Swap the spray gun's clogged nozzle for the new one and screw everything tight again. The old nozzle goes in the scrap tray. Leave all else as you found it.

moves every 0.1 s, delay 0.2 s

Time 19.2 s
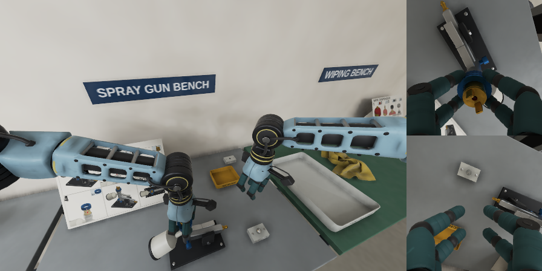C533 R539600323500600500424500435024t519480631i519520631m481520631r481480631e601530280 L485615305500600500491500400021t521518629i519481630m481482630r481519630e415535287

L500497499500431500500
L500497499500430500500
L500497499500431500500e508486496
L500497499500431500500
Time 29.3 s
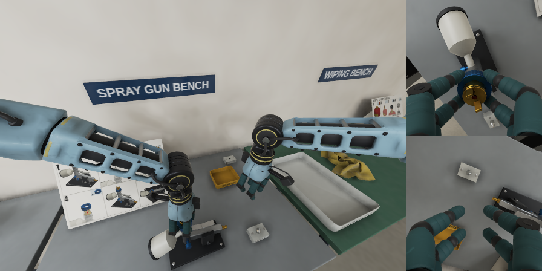C533 R539600323500600500424500435024t519480631i519520631m481520631r481480631e601530281 L485615305500600500504500600022t520519629i519480630m481482630r481518630e425517281

L498498499500430501500
L498498499500430501500
L498498498500430501500
L498498498500443500500
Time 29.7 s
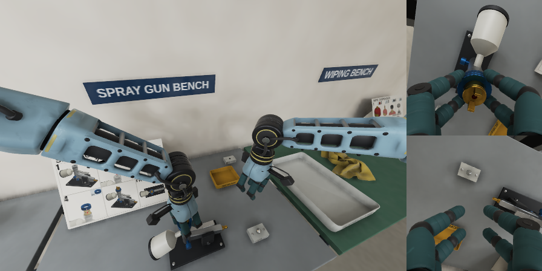C533 R539600323500600500424500435024t519480631i519520631m481520631r481480631e601530280 L485615305500600499431501572022t520519629i519480630m481482630r481518630e432511277

L499498498500465500500
L499498498
Lt497472486i501545469m501542471r501457470
Lt497475488i501541473m501538475r501461474
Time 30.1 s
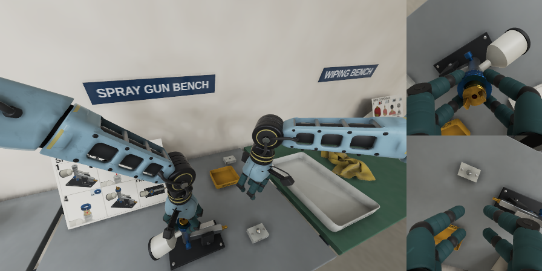C533 R539600323500600500424500435024t519480631i519520631m481520631r481480631e601530280 L485615305501600500403501523022t520519629i519480630m481482630r481518630e438507273

Lt498472485i501545468m501542470r501457469
Lt499481492i501533483m501530484r501469483
L499498498500502500500t500494498i500510497m500510497r500490497
L499498498500506500500t500501500i500499500m500499500r500501500
L499498498500515500500t500503500i500497500m500497500r500503500
L499499498500526500500t499505500i500495500m500494500r500506500
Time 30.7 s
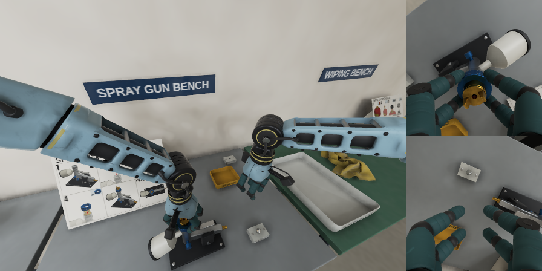C533 R539600323500600500424500435024t519480631i519520631m481520631r481480631e601530280 L485615305500600500402500520024t520520629i519479630m481482630r481519630e439507273

L499499498500541500500t499509501i500492500m500490500r500509500
L499500498500553500500t499510501m500489500r500509500
L499500499500562500500t499505501m500493500r500505500
L499500500500565500500m500498501
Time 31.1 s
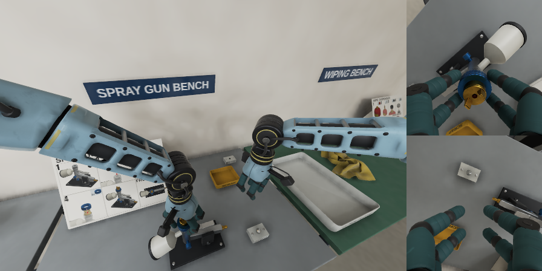C533 R539600323500600500424500435024t519480631i519520631m481520631r481480631e601530281 L485614305500600500410500544036t520526630i519474631m481475630r481526631e436508275

L499500500500566500500
L499499499501565499500e483516510
L499499498501565499500
L499499498500566499500
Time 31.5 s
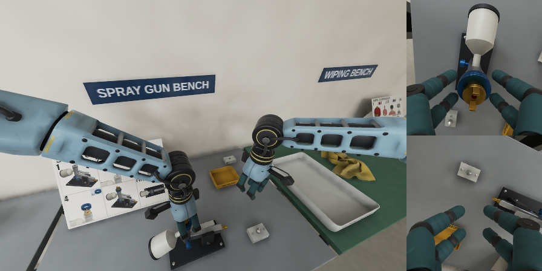C533 R539600323500600500424500435024t519480631i519520631m481520631r481480631e601530281 L485614305500600499462500592045t519531631i519470631m481469631r481531631e429514279

L499500499500566500500
L499500499500566500500
L500500499501565500500
L500500499500566499500e490515506
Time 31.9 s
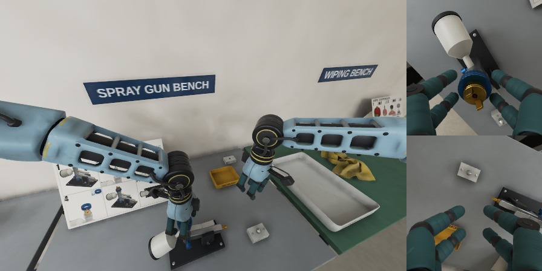C533 R539600323500600500424500435024t519480631i519520631m481520631r481480631e601530281 L485614305500600499536500593045t519531631i519469631m481469631r481531631e423519282

L500500499500566499500
L499499499500566500500
L499499499501566500500
L499499499500565500500
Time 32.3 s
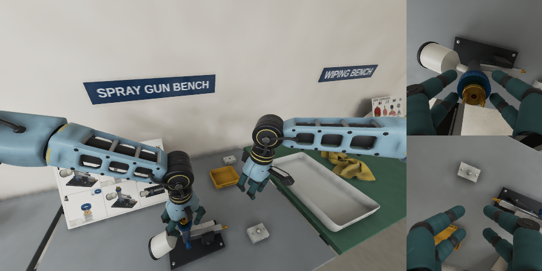C533 R539600323500600500424500435024t519480631i519520631m481520631r481480631e601530280 L485614305500600499590500543045t519531631i519469631m481469631r481531631e420524284

L499500499500565499500e494514505
L499500499500561499500
L499500499500543499500
hold
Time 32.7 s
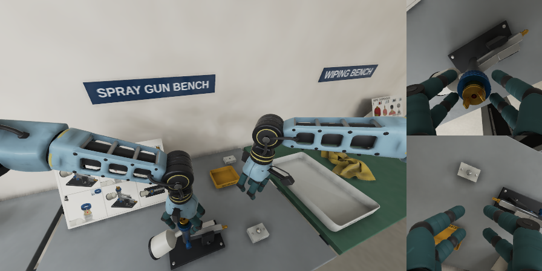C533 R539600323500600500424500435024t519480631i519520631m481520631r481480631e601530280 L485614305500600500595500470045t519531631i519469631m481469631r481531631e417529286

hold
hold
hold
Lt500493501i500507501m500507500r500494501
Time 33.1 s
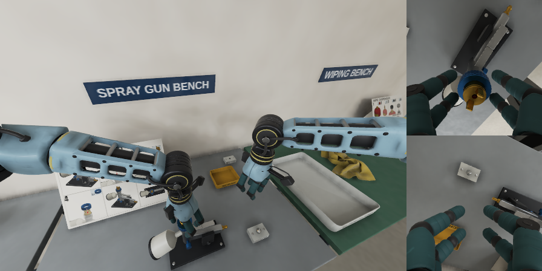C533 R539600323500600500424500435024t519480631i519520631m481520631r481480631e601530281 L485614305500600500577500437045t519531631i519469631m481469631r481531631e416531287

Lt500488501i500511501m500512500r500489501
Lt500489500i500511500m500511500r500489500
Lt500494498i500509498m500510498r500491498
Lt500484493i500526489m500526489r500474489
Lt500473486i500541476m500540476r500460477
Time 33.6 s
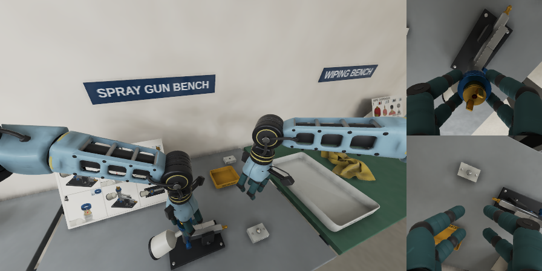C533 R539600323500600500424500435024t519480631i519520631m481520631r481480631e601530281 L485614305500600500578500437028t519522632i519477632m481478632r481523632e416531287

L500499499500499500500t499470483i500544470m500544469r500456470
L500498499500493500500t499470483i500544469m500544468r500456469
L500498499501484500500
L500498499501471500500i500544469
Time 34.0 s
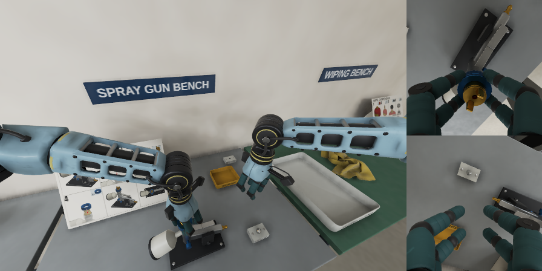C533 R539600323500600500424500435024t519480631i519520631m481520631r481480631e601530280 L485615305500600500578500437022t520519629i519481630m481482630r481520630e416531287

L500498499501459500500t498471484e505491497
L500498499500446500500
L500498499500438500500i500544468
L500498499500432500500e508485495
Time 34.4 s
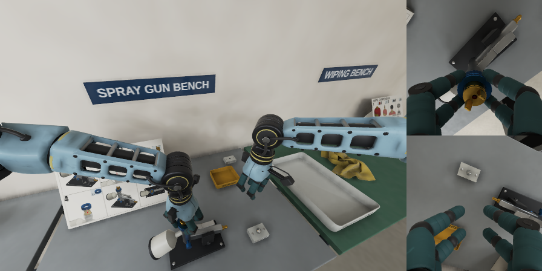C533 R539600323500600500424500435024t519480631i519520631m481520631r481480631e601530281 L485615305500600500592500460021t521518629i519481630m481482630r481519630e417530286

L500498499500430500500
L500498499500430500500
L500498499500430500500
L500498499501430500500e513482492
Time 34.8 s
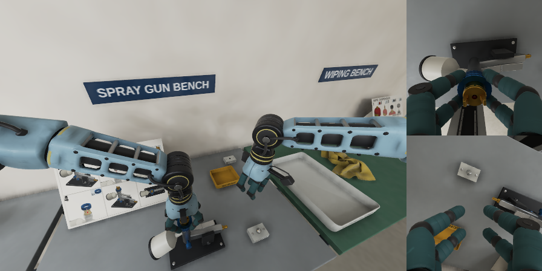C533 R539600323500600500424500435024t519480631i519520631m481520631r481480631e601530280 L485615305500600500595500532021t521518629i519481630m481482630r481519630e419525285

L500498499501429501500
L500498499500429501500
L499498499500430500500
L499498499500430500500e518481489
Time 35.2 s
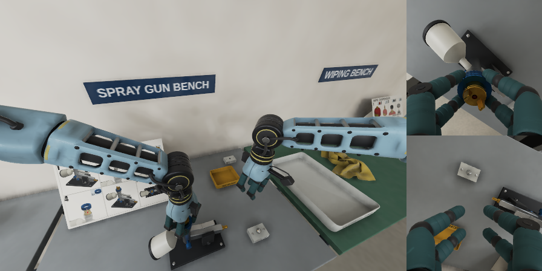C533 R539600323500600500424500435024t519480631i519520631m481520631r481480631e601530280 L485615305500600500551500586021t521518629i519481630m481482630r481519630e423520282

L499498499500430500500
L499498499500430501500
L499498499500430501500
L499498499500430501500
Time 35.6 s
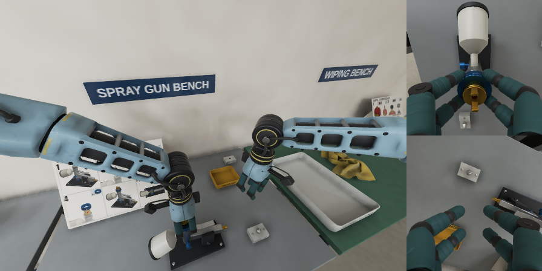C533 R539600323500600500424500435024t519480631i519520631m481520631r481480631e601530280 L485615305500600500464500593021t521518629i519481630m481482630r481519630e429514279

L499498499500435500500
L499498499500454500500
hold
hold
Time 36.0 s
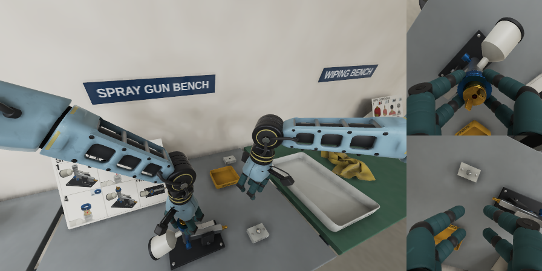C533 R539600323500600500424500435024t519480631i519520631m481520631r481480631e601530280 L485615305500600500408500539021t521518629i519481630m481482630r481519630e437508274

L499498498500498500500t497471485i501544468m501543468r501457470
Li501544468m501543468r501457469
Li501544468m501543468r501457470
Li501544468m501543468r501457470
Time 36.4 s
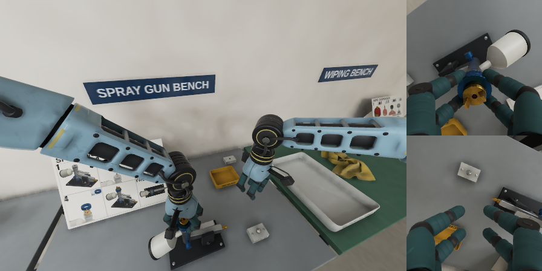C533 R539600323500600500424500435024t519480631i519520631m481520631r481480631e601530280 L485615305500600500402500519021t520518629i519481630m481482630r481519630e439507273

Li501544468m501543468r501457470
Li501544468m501543468r501457470
L499497498i501544468m501543468r502457470
Li502544468m502543468r502457470
Li502544468m502543468r502457470
Li502544468m502543468r502457470
Lt498471485i502544468m502543468r502457470
Li502544468m502543468r502457470
Lt498472486i502543470m502542470r502458472
L499497498500501500500t499486495i501524489m501523489r501477490
L499497498500503500500t500501500i500499500m500499500r500501500
L499497498500510500500t500502500i500498500m500498500r500502500
L499497498500519500500t500504500i500496500m500496500r500503500
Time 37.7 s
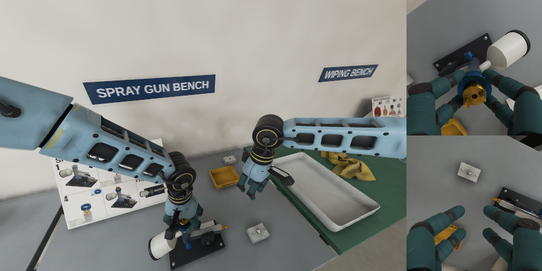C533 R539600323500600500424500435024t519480631i519520631m481520631r481480631e601530280 L485614305500600500402500519022t520519630i519481630m481482630r481519630e439506272

L499498498500534500500t499508500i500492500m500491500r500508500
L499499498500548500500t499510501i500491500m500490500r500509500
L499500499500559500500t498507501i500494500m500491500r500507500
L499500499500564500500m500496500r500503500
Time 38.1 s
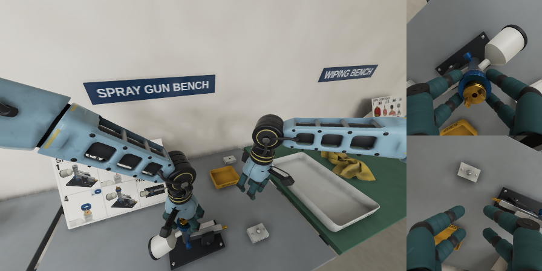C533 R539600323500600500424500435024t519480631i519520631m481520631r481480631e601530280 L485614305500600500407500537032t520524630i519475631m481476631r481525631e437507274

L499500499500565500500t499500500m500499500
L499499499500566499500
L499499499500566499500
L499500499500566499500
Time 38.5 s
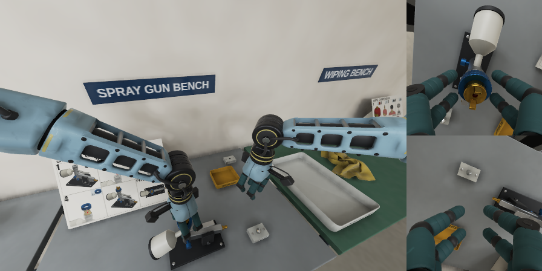C533 R539600323500600500424500435024t519480631i519520631m481520631r481480631e601530281 L485614305500600500452500588045t518531631i519470631m481469631r481531630e430512278

L499500499501565500500
L499500499501565500500
L500499499501565500500e489515507
L500500499500566500500
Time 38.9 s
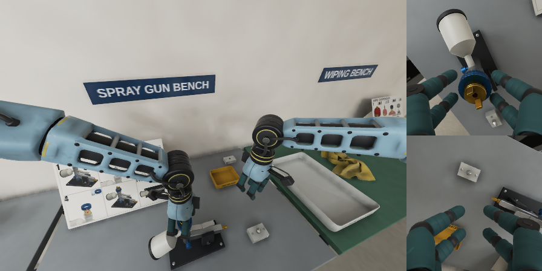C533 R539600323500600500424500435024t519480631i519520631m481520631r481480631e601530281 L485614305500600500526500597044t518530631i519470631m481469631r481531630e423519282

L500500499500566500500
L499500498500566500500e491515506
L499499499500566499500
L499499499500566499500
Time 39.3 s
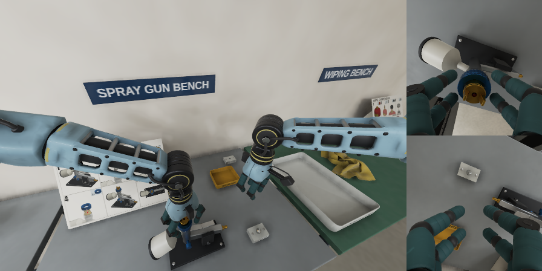C533 R539600323500600500424500435024t519480631i519520631m481520631r481480631e601530281 L485614305500600500585500552044t518530631i519470631m481469631r481531630e420524284

L499500499500566500500
L499500499500565500500e494512504
L499500499500552500500
L500499499500532500500
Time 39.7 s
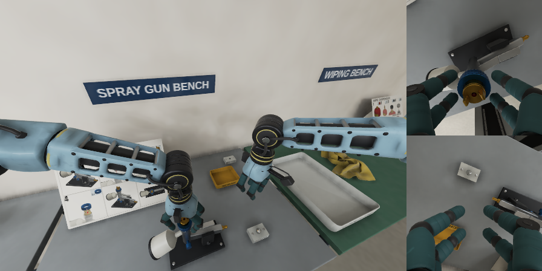C533 R539600323500600500424500435024t519480631i519520631m481520631r481480631e601530281 L485614305500600500598500479044t518530631i519470631m481469631r481531630e417529286

hold
hold
hold
hold
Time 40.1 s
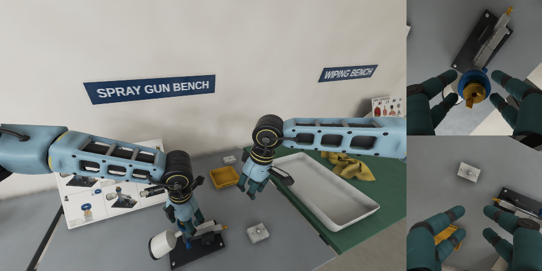C533 R539600323500600500424500435024t519480631i519520631m481520631r481480631e601530281 L485614305500600500578500438044t518530631i519470631m481469631r481531630e416531286

hold
hold
L500501499
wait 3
L499500499i500501500
